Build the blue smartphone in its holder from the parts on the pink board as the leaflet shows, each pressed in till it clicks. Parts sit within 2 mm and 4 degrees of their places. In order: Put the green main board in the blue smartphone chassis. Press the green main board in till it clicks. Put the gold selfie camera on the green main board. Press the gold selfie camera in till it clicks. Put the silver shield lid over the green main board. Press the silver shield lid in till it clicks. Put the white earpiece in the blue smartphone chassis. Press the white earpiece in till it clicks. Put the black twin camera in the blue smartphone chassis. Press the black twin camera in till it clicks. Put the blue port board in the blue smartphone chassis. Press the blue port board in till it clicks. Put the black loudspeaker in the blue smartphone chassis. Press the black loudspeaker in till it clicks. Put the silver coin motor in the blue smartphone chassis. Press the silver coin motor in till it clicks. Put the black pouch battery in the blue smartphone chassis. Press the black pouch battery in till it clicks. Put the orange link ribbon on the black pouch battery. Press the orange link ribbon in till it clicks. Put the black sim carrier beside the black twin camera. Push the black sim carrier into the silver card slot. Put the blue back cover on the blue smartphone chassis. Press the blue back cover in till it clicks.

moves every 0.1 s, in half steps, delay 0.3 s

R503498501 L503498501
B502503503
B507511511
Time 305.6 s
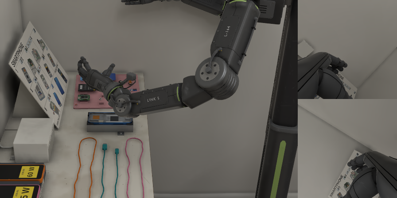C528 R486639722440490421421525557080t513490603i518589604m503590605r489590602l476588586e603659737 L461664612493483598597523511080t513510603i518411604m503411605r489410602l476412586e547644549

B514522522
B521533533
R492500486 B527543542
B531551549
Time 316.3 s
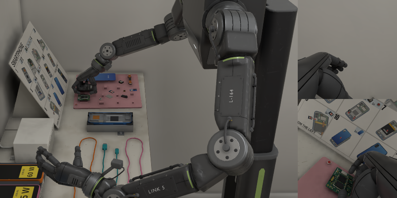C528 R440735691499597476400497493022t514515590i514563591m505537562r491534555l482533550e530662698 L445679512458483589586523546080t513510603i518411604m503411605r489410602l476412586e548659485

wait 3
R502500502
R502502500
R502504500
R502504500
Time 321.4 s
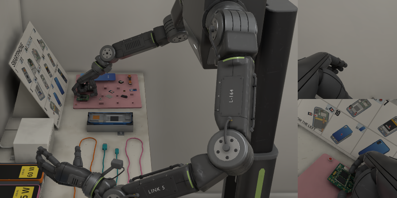C528 R440736692499597476400497493025t514514591i514565591m505537558r492534552l482533547e530663698 L445679512458483589586522546080t513510603i518411604m503411605r489410602l476412586e548659485

Rm500500503r500500502l500500501
Rl500500501
Rl500500501
Rl501500501
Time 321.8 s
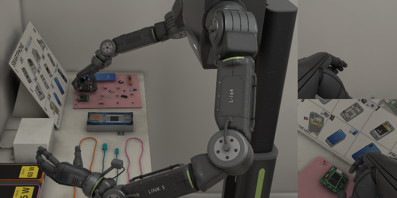C528 R440732694499597476400497493024t513514591i513565591m505537561r492534554l482533548e531660700 L446679512458483589586523546080t513510603i518411604m503411605r489410602l476412586e548659485

Rl501500501
R502500496500502500500t500501500i500499500
R499502488500508500500t500503500i500497500m500500499r500500499l500500499
R499508482498512500500t500501500i500499500m500500501r500499501l500500501
R499514478498512500500t500502500i500498500m500500499r500500499l500500499
R499518482500510500500t500499500i500499500m500500501r500500501l500500501
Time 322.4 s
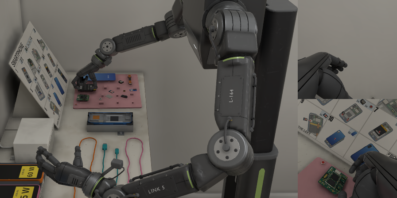C528 R440732694498597476400497494023t513515591i513564591m505537562r492534555l482533549e531660700 L446679512458483589586523546080t513510603i518411604m503411605r489410602l476412586e548659485

R500518490500506500500t500501500i500497500m500500499r500500499l500500499
R502516496t501500500i500501500m500500501r500500501l500500501
hold
hold
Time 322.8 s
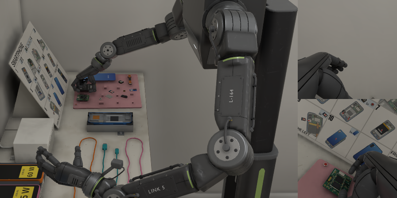C528 R439735691497597476400497500021t513515591i514562591m505537562r492534555l482533549e531662698 L446679512458483589586523546080t513510603i518411604m503411605r489410602l476412586e548659485

hold
hold
hold
R500500498
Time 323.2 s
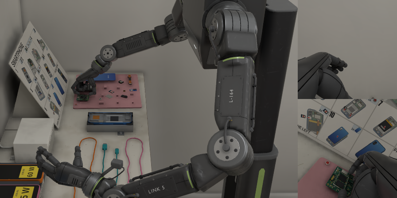C528 R439736691497597475400497500021t514516591i514563591m505537563r492534556l482533550e531663697 L446679512458483589586523546080t513510603i518411604m503411605r489410602l476412586e548659485

R500502498502502500500
R500504498
R502504500
R502504500
R502504500
R502504500
R502504500
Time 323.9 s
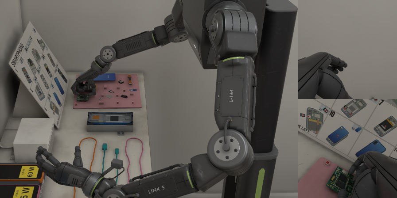C528 R439737691497597476400497501021t514516591i514563591m505537563r492534556l482533550e531663697 L446679512458483589586523546080t513510603i518411604m503411605r489410602l476412586e548659485

R502504500
R502504500
R502504500t499500500
R502506500t500505500i500495500
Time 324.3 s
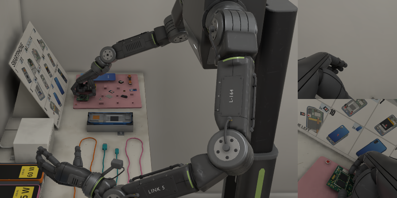C528 R439738691497597476400497501021t514516591i514563591m505537563r492534556l482533550e530664696 L446679512458483589586523546080t513510603i518411604m503411605r489410602l476412586e548659485

hold
R502506500
Ri500500501
R502504500i500501500
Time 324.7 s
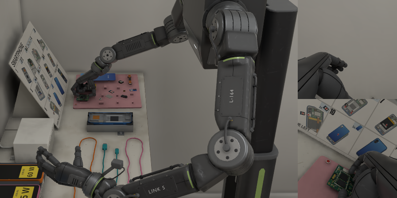C528 R439738691497597476400497501017t514518590i514560591m505537563r492534556l482533550e530664696 L446679512458483589586523546080t513510603i518411604m503411605r489410602l476412586e548659485

Rt500502501
R502502500t500503501
Rt500503501
hold
Rt500503500
Rt499500500
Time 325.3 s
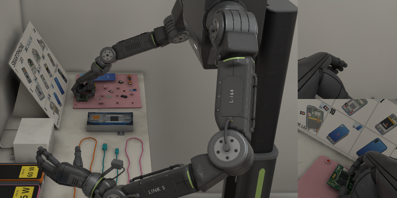C528 R439738691497597476400497501014t515522590i514561591m505537563r492534556l482533550e530664696 L446679512458483589586523546080t513510603i518411604m503411605r489410602l476412586e548660485

Ri500497500m500500499r500500499l500500499
Rm500500497r500500497l500500498
hold
Rm500500497r500500498l501500498
Rm500500498r500501498l501501498
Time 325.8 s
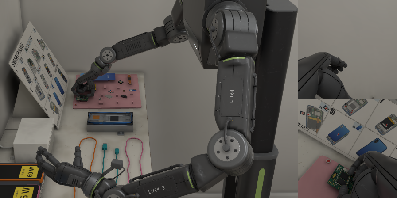C528 R439738691497597476400497501014t515522590i514561591m505537562r492534555l482533549e530664696 L446679512458483589586523546080t513510603i518411604m503411605r489410602l476412586e548660485

Rm500500498
hold
Rt500502500
hold
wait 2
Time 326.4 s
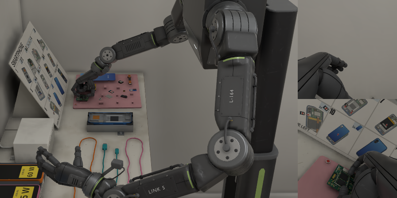C528 R439738691497597476400497501014t515521590i514560591m505537557r492535551l482534546e530664696 L446679512458483589586523546080t513510603i518411604m503411605r489410602l476412586e548659485

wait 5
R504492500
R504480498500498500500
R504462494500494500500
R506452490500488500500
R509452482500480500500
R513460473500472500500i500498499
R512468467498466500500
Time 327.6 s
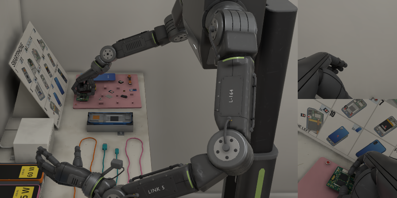C528 R439733690498597476400497499014t515522591i514560592m505537557r492535551l482534546e532662699 L445679512458483589586523546080t513510603i518411604m503411605r489410602l476412586e548659485

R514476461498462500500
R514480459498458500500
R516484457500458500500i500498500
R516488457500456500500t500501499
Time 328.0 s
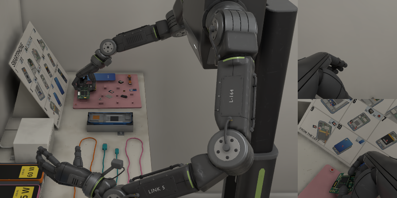C528 R441728686501597476401497485014t515522591i514560591m505537557r492535551l482534546e532659702 L446679512458483589586523546080t513510603i518411604m503411605r489410602l476412586e548659485

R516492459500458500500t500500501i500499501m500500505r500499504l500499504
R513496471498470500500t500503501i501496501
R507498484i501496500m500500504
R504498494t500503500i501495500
